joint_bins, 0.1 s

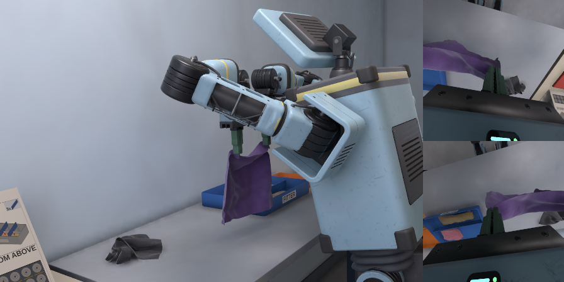R joints 120 20 -83 115 -70 95 -84, 322 -34 312, 0 0 -100, -2 100 0, 2. L joints 136 40 -100 126 -63 84 -97, 321 140 310, 0 -1 -100, 0 100 -1, 3. Torso joints 494. Base. Camera -459 1270 534, 61 -78 -14, -79 -61 -5

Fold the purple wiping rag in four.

129 127 130 134 131 127 135 0 132 129 128 134 131 126 132 10 128 128 128 128
